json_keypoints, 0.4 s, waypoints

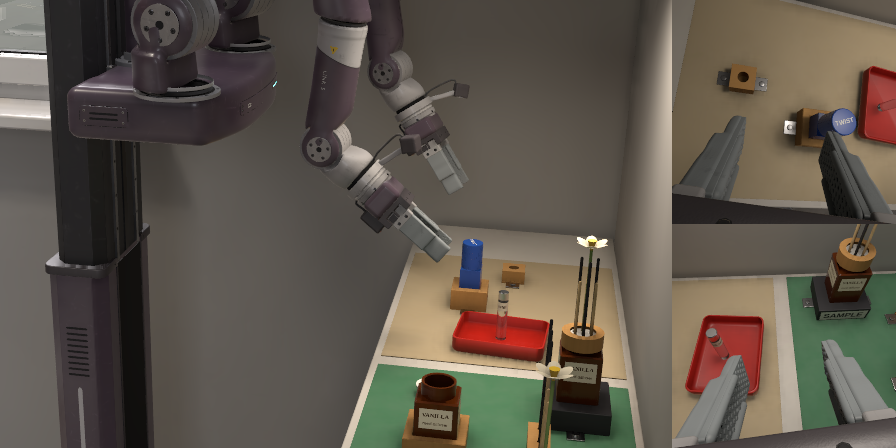R 469 -235 1036, 78 -8 -62, 3 -99 17, 60. L 470 84 1040, 56 -14 -82, -8 -99 12, 60. Base. Camera 571 -1777 1596, -15 93 -33, 99 17 2
{"right": {"points": [374.8, -225.6, 1110.1, 467.3, -195.8, 1029.1, 469.9, -274.4, 1042.5]}, "left": {"points": [402.8, 101.1, 1137.6, 466.7, 44.5, 1044.2, 473.1, 124.0, 1034.9]}, "base": [0.0, 0.0, 0.000]}

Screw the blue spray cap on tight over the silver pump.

{"right": {"points": [374.4, -225.0, 1110.5, 466.8, -195.3, 1029.5, 469.4, -273.9, 1042.9]}, "left": {"points": [365.3, 134.9, 1133.3, 453.1, 80.4, 1060.3, 455.7, 159.7, 1048.3]}, "base": [-0.1, 0.0, 0.000]}
